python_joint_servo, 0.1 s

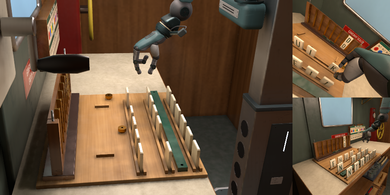R joints -96 49 123 -31 10, -10 490 149, -11 4 -99, 4 100 3, 11, tips 16 29 124, 15 65 126, 7 44 74. Torso joints 866. Base. Camera -1145 669 597, 89 -15 -43, -15 -99 3
arm.servo_j([-1.670, 0.848, 2.142, -0.533, 0.175])
arm.gripper.move(0.011)
arm.move_thumb(0.016, 0.029, 0.124)
arm.move_index(0.015, 0.065, 0.126)
arm.move_middle(0.007, 0.044, 0.074)
torso.move(0.866)
base.move(0.000, 0.000, 0.000)

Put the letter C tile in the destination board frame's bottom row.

arm.servo_j([-1.679, 0.870, 2.273, -0.668, 0.195])
arm.gripper.move(0.010)
arm.move_thumb(0.016, 0.028, 0.124)
arm.move_index(0.015, 0.066, 0.125)
arm.move_middle(0.006, 0.044, 0.074)
